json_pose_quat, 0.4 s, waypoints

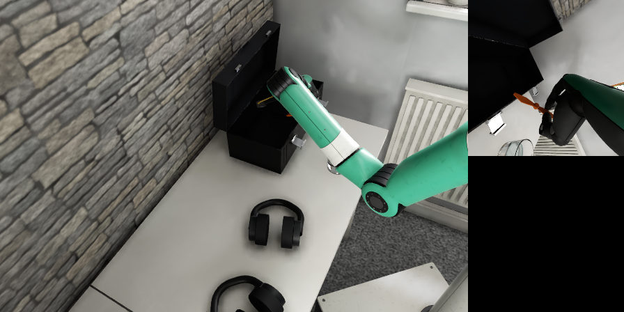R 170 -571 222, -45 10 -89, -41 -91 10, 1, tips 24 42 133, 27 72 135, 9 55 81. Camera 590 283 1035, -11 -67 -74, -96 25 -9
{"arm": {"position": [0.170, -0.571, 0.222], "rotation": [0.001, 0.947, -0.216, -0.237], "gripper": 0.001, "thumb": [0.024, 0.042, 0.133], "index": [0.027, 0.072, 0.135], "middle": [0.009, 0.055, 0.081]}}

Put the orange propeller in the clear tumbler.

{"arm": {"position": [0.094, -0.512, 0.211], "rotation": [-0.003, 0.898, -0.070, -0.433], "gripper": 0.000, "thumb": [0.025, 0.045, 0.132], "index": [0.028, 0.069, 0.134]}}
